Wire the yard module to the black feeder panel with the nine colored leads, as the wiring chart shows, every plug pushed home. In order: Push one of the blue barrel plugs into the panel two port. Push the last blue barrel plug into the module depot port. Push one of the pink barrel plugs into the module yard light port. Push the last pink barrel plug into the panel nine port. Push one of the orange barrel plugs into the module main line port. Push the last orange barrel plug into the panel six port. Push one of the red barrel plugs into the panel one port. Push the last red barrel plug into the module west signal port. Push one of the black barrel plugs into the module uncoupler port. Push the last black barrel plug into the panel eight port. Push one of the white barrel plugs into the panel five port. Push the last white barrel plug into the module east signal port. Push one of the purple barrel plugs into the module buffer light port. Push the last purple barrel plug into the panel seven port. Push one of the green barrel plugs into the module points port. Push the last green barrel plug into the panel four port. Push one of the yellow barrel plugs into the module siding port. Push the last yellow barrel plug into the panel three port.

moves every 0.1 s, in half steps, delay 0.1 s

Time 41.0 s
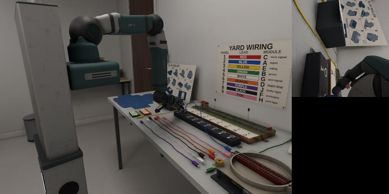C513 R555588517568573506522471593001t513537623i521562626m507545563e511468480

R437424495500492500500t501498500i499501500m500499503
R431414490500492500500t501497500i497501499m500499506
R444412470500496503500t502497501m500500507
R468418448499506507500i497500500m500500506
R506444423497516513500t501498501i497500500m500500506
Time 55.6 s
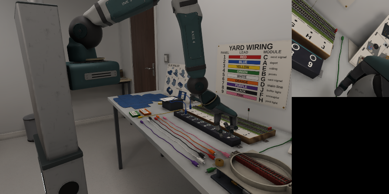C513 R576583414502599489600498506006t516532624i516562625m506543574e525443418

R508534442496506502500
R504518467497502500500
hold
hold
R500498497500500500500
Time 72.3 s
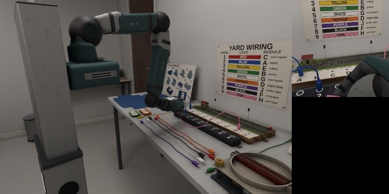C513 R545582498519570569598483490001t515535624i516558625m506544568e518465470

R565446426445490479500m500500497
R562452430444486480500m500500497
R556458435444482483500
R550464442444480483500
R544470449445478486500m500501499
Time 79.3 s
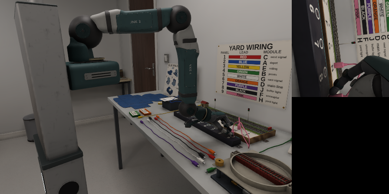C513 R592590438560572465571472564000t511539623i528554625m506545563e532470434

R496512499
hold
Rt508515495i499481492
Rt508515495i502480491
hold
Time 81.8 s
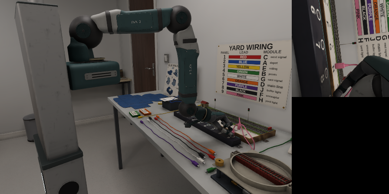C513 R592591439559573466571473565000t505536623i516556624m506545563e532470434

R474460510500498500500t500498500
R460442521500494500500
R445426533500492500500t501498500m500500501
R437416534500490500500t505498501i499502501m500499505
R432412520501494506500t507498501m500499504
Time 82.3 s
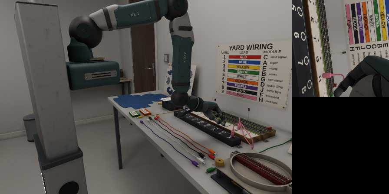C513 R584580443560573468569472567002t505534623i516558624m506545563e530459437

R434420498503500513500t507499501i499502501m500499507
R448454463507512526500t505499501i500501500
R465496433510524539500i500501500m500501504
R481542422510530542500t502500500m500501503
R489576424510528539500m500500502
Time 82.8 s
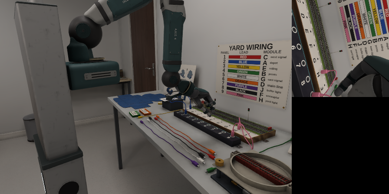C513 R568567437541585468579484560006t514532624i516561625m506544571e521437434

R490588430507526529500t501500500m500500502
R487582430505522519500m500500502
R488564441503518513500m500500502
R491546457504514508500
R493526477502508504500
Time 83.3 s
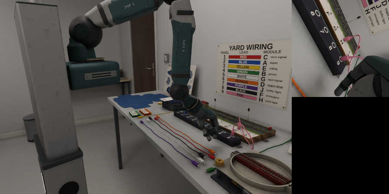C513 R564587420516593467591499542006t515532624i516562625m507544574e527448423

hold
R500500497
hold
hold
hold
R500524500
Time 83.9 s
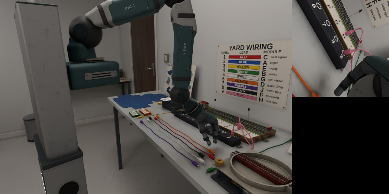C513 R563589418514593467592500540006t515532624i516562625m507544574e528450421

R499546502
R500550503
R502538501
R500520500
hold
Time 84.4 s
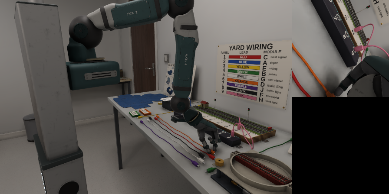C513 R563599418514593467592500540006t515532624i516562625m507544574e531459421

R499502502
hold
Rt500505500i500495500
Rt501505500
Rt501505500i501494500
Rt501500500
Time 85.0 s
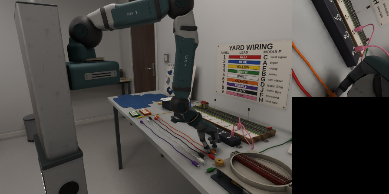C513 R563599419515593467592499540002t515535625i515560626m507544574e531460421

R498504499497496500500t500501499i500497499m500500499
R497504500488486496500
R493506502479476491500m500500498
R493506502471470484500
R492506504467466481500
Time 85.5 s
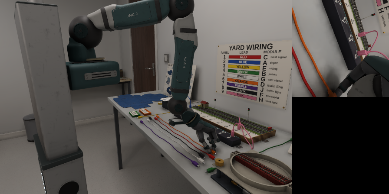C513 R563599419524589460586499550002t515534624i516559626m507544573e531462422

R492508504465468477500
R492508504466470472500
R493510502466474469500
R493508502469478472500
R494506501481488482500
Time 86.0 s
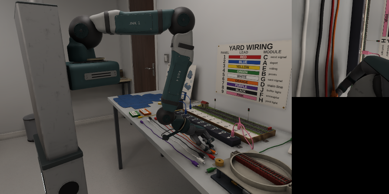C513 R563599419552568448571499570002t515534624i516559626m507544573e533474424

hold
R500502500498498499500
hold
hold
R502468501t501504499i501497499
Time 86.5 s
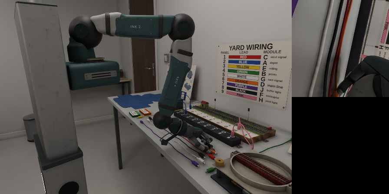C513 R562600419560559446567500574002t515534624i516559626m507544573e533479425

R502434510506502502500t501508498i501493498m500500498
R505422535524506502500t501510497i501491497m500500497
R507428565542510506500i501491497m500500497
R511436581552512509500m500500497
R513442588556514510500m500500497
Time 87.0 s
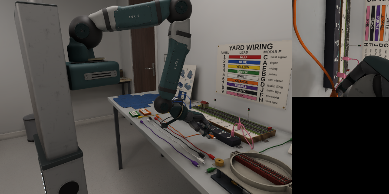C513 R563586426557568454570490571000t515536624i516558626m507544570e531463429

R512446587557516513500m500500497
R513448585557518515500
R513454583556520517500m500500497
R515460577554520516500
R517466571553522517500
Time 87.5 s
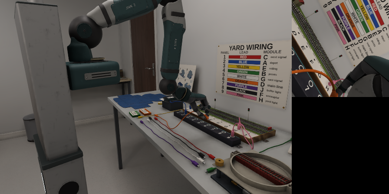C513 R566572451541591490584467544000t515536624i516558625m507544566e524445440

R518472564553524517500m500501498
R517478558552526519500
R518484551550528520500
R520490545549528519500
R520494542549530519500
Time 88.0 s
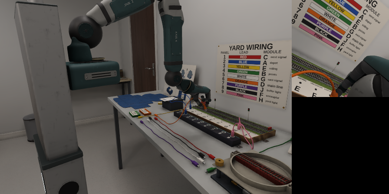C513 R571566468527593525595470507001t515536624i516558625m507545563e520439445

R520498539548530521500
R521500538548530521500
R526508547545528521500
R532518562540524520500
R541534577528510513500
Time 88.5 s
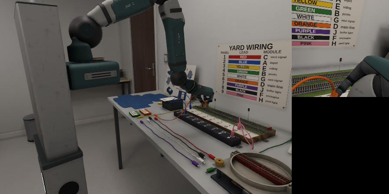C513 R577566481522580556596493473001t515536624i516558625m507545563e520441450

R546548586513498506500
R546556583504492501500
R539558573502492501500
R523558545500494500500
R509552515
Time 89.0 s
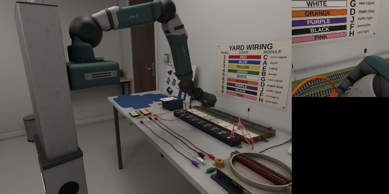C513 R586578500517575563596500473001t515536624i516558625m507545563e522457459

R502532501
Rt502507498i501492497m500500499
Rt502504499i501495498m500499500
R500500497i501496499m500499502
Rt501504499m500499503
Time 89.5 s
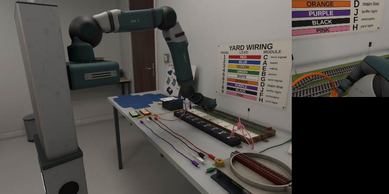C513 R587585503517575563597500474001t515535624i516558625m507545563e523465461

Rm500500503
hold
R499504502500498497500
R500512503498496490500
R500518503498494490500m500499501
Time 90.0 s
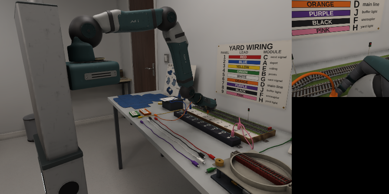C513 R587585503518575563597498475001t516535624i516558626m507545566e523465461

R499516502
R500510500
R498506499
R498506499500500500500
Rt500505499i500495498
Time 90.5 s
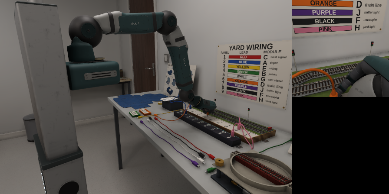C513 R587588503519575563597495477001t516535624i516558626m507544567e524469461

Rt500506499i501494498m500501499
Ri501493498
Rt500508498i501492498m500501498
Rt500513495i502487495
R500504500t501520492i503480491m500500498
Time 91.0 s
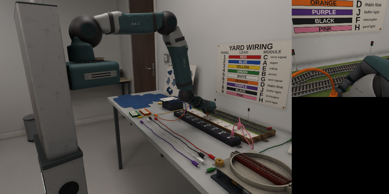C513 R587589503519575563597495477001t516536624i516558626m507545566e524469461

R500506500m500500498
R500506500
R500508500m500500498
R500510500
R500512500
